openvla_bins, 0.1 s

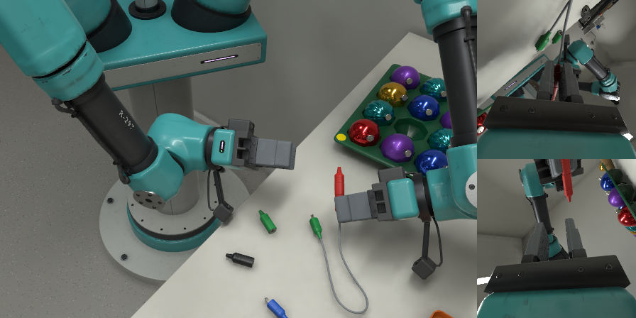R 72 -5 742, 96 10 -28, 27 10 96, 28. L 162 75 733, -91 19 38, -40 -12 -91, 12. Camera 656, 1 -66 -75

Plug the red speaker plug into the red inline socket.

122 125 127 128 128 128 76 128 129 129 124 140 120 15
